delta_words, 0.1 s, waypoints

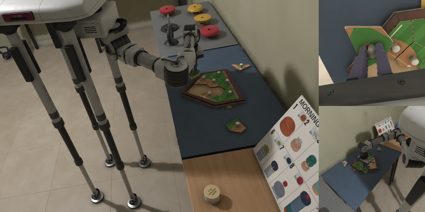R 66 843 1252, 0 100 1, 98 0 20, 15. Base. Camera 929, -9 65 75, 99 14 0

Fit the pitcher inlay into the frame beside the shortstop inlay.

R right 27 down 7 near 69 cw 7 close 15 B499500500
